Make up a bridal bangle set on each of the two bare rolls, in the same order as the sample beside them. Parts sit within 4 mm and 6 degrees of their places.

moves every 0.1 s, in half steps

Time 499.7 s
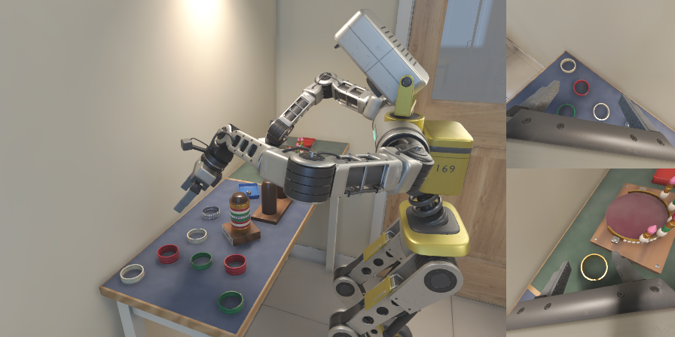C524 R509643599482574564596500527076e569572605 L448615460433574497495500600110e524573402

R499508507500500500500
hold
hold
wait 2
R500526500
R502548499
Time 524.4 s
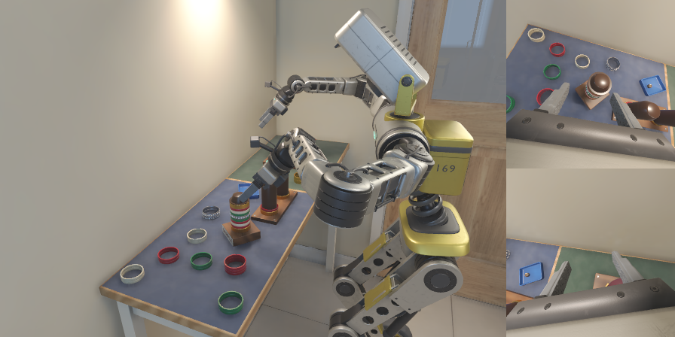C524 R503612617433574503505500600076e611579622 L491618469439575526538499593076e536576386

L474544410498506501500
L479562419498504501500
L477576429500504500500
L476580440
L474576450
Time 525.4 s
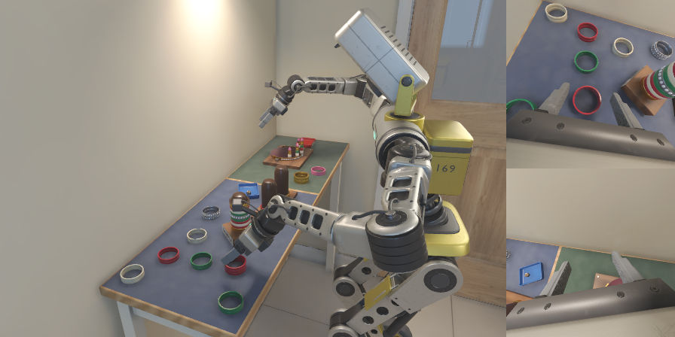C524 R503612617433574503505500600076e611579622 L481647444439575528541499591076e556588372

L499502498
hold
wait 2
L502516499
L504532498
L502530499
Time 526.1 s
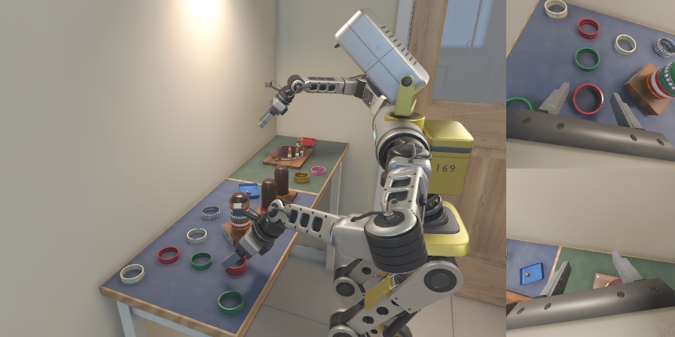C524 R503612617433574503505500600076e611579622 L482649443440575528541499591076e556588372

L500518500
L500508500
hold
hold
L500500500498500501480
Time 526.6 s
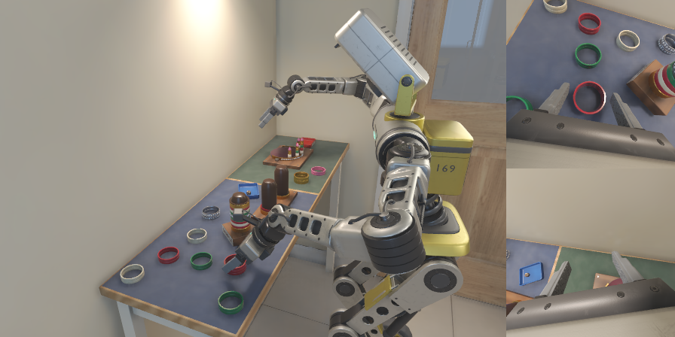C524 R503612617433574503505500600076e611579622 L482653443439575528541499591076e555589373

hold
L500500500500500500500
hold
L500500500500500500497
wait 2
L501482502
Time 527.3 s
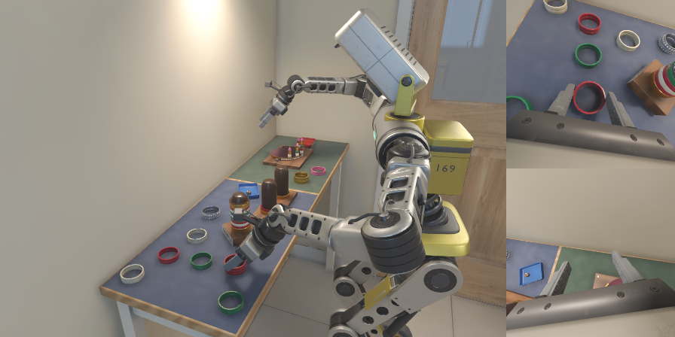C524 R503612617433574503505500600076e611579622 L482653443439575527541500591059e555589373

L502460504
L504432512
L507410519
L510400529
L516404539
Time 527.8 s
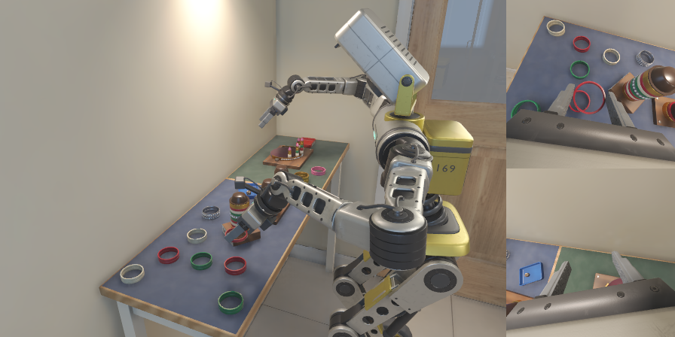C524 R503612617433574503505500600076e611579622 L484631448439574528541500591059e556586372

L522416556e464474518
L528430571e448464529
L531444583
L535456590
L537464594
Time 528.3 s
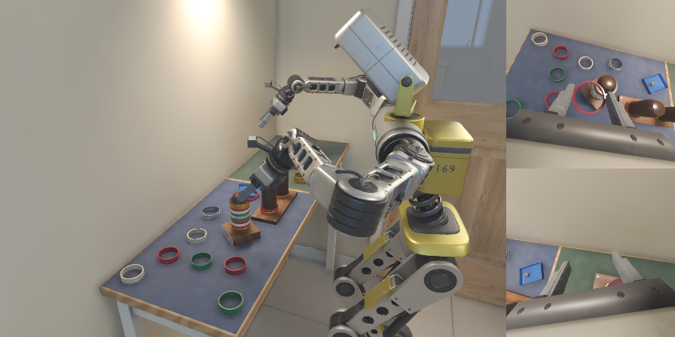C524 R503612617433574503505500600076e611579622 L492614469439574527541500591059e541577382

L539472597
L539480597
L537484598e437456600
L538490600e444458610
L540498601e452466617
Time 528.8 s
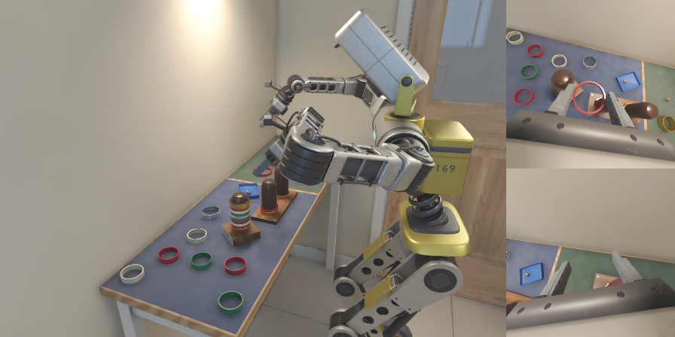C524 R503612617433574503505500600076e611579622 L501610493439574527541500591059e523566407

L540506601e462476618
L540510599
L540514599
L539518597
L537524589
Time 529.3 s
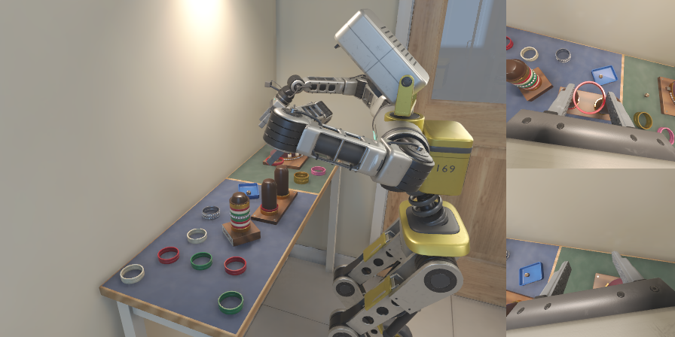C524 R503612617433574503505500600076e611579622 L512613520439574527541500591059e516562440

L531528578
L526528563
L520526548
L513520529
L506514517
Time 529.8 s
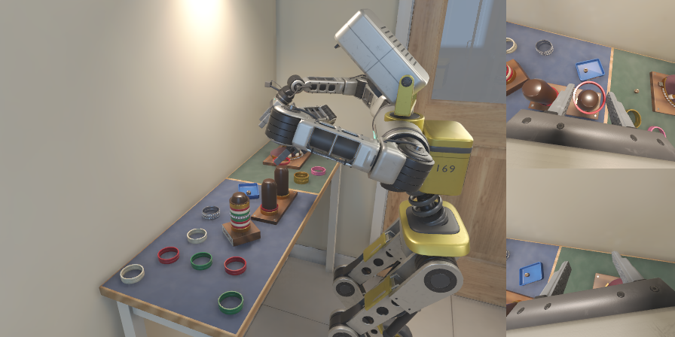C524 R503612617433574503505500600076e611579622 L518620536439574527541500591059e518565459

hold
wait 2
L500500500
hold
hold
L500520500
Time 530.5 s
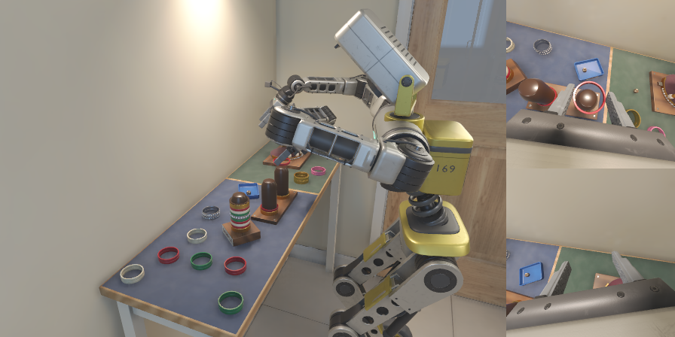C524 R503612617433574503505500600076e611579622 L519621537439574528541500591059e518566460

L500542500
L500558500
L500566500
L500574500
L500578500
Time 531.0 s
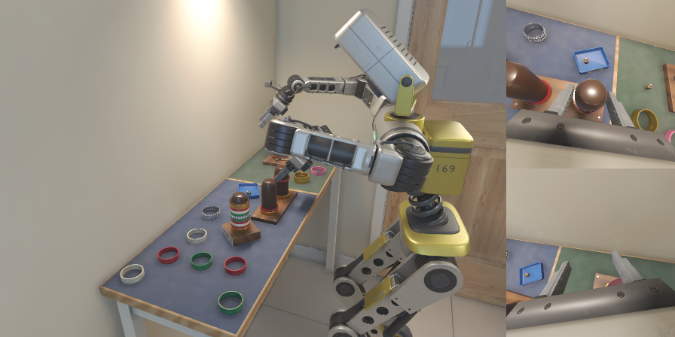C524 R503612617433574503505500600076e611579622 L518639537439574528541500591059e516574463

L500570500
L500556500
L500536500
L500520500500500500517
hold
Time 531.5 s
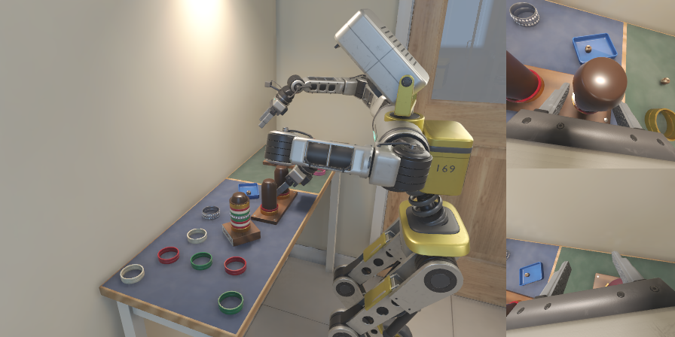C524 R503612617433574503505500600076e611579622 L518650537439574528541500591075e516582465

hold
hold
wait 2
L514490493
L531478482
L548458466e503468496
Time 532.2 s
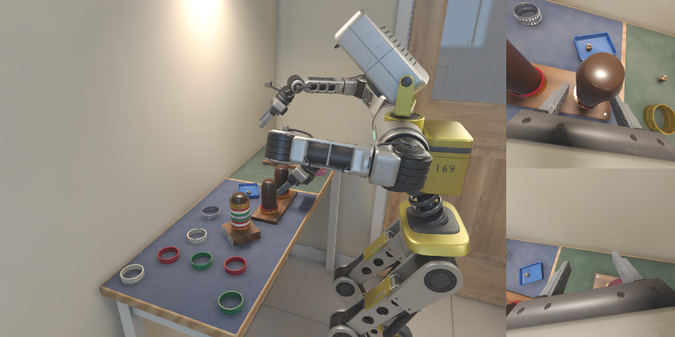C524 R503612617433574503505500600076e611579622 L521648536439574528541500591076e516581465

L553444450500498500500
L538434438500496500500
L516434431499494498500
L485436427499494498500
L459440424500494500500
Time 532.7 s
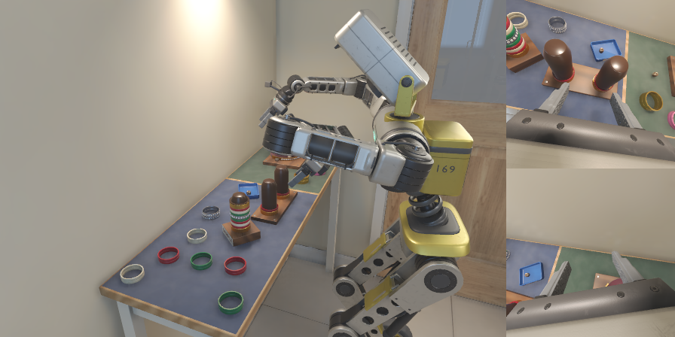C524 R503612617433574503505500600076e611579622 L530632521439575526539500592076e515570453

L438448428500492500500
L426456435498492501500
L419462438498492501500
L413468441500492500500
L412472442500492500500
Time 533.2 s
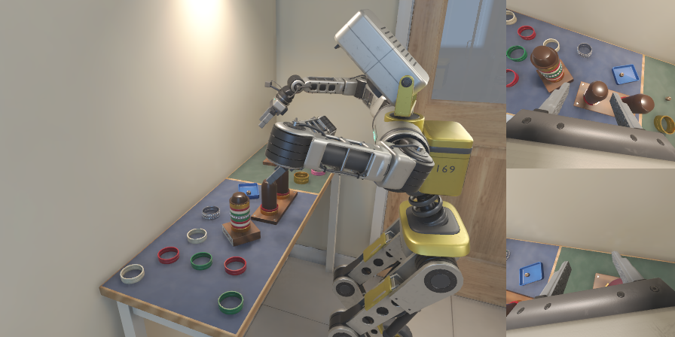C524 R503612617433574503505500600076e611579622 L509619501437574521532500595076e517565423

L412476442500492500500
L412482442500492500500
L410486443500492500500
L410490443501492502500
L409494441501492502500e520512460
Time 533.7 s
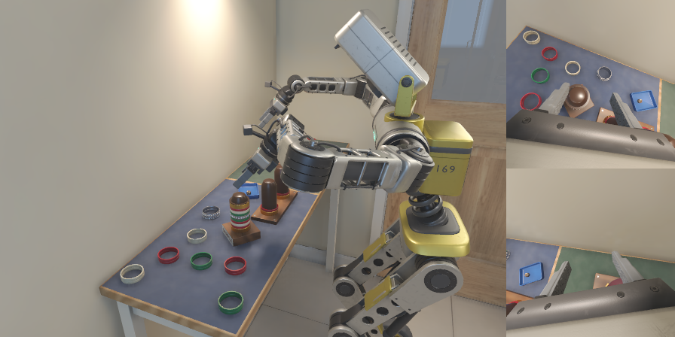C524 R503612617433574503505500600076e611579622 L484614485436575517525499597076e524569404

L409500441498490501500e517506467
L409506441498490501500
L411512440500492500500
L411514440501492502500
L412518442501492502500
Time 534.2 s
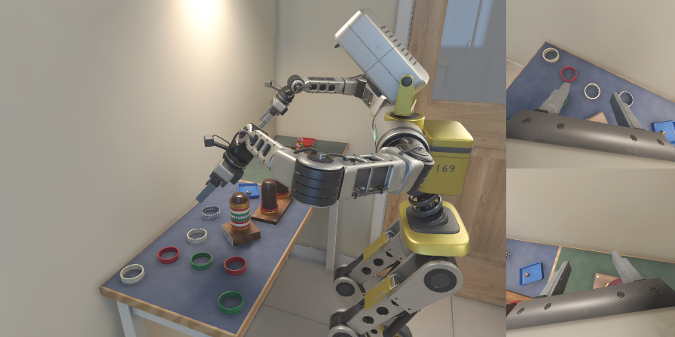C524 R503612617433574503505500600076e611579622 L459616468434575511517500599076e527573397

L413524444500494500500
L413530444500494500500
L415532445501492502500
L416538446501492502500
L419544447500494500500e481516525
